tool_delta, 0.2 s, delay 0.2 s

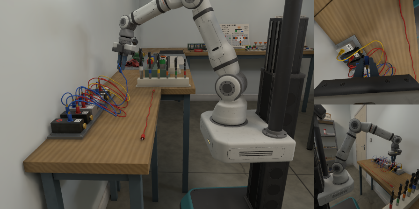R -192 239 1287, -21 97 -14, 89 13 -44, 13. Base. Camera 411, -1 33 94, 100 2 0

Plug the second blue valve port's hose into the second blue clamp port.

R458423519498454525487 B500500500
